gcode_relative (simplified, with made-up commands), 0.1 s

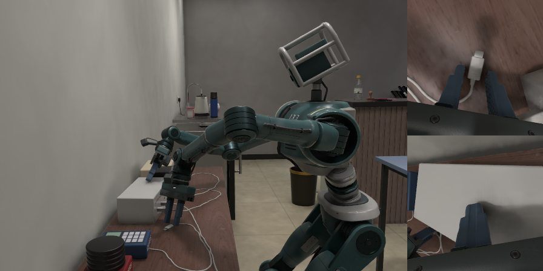R 651 -24 911, 35 59 -72, 32 -80 -50, 0. L 542 196 826, 20 28 -94, 82 -58 1, 29. Base. Camera 404 1290 1269, 3 -99 -15, -100 -2 -2

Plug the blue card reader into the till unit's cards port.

T2 G91 G1 X0.7 Y0.6 Z-1.6
